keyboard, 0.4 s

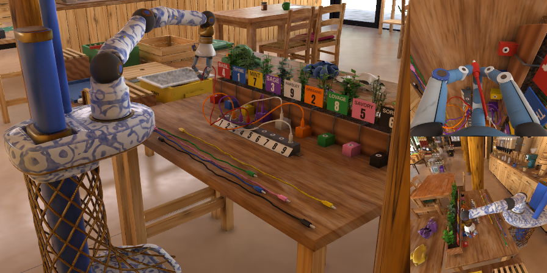R -24 537 2038, -8 99 -6, 99 9 11, 4, tips 0 -19 145, 6 3 146, -4 0 145. Base. Camera 1505, -2 38 93, 100 4 0

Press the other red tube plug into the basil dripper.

> d18 r9 w22 i2 q18 l9 z21
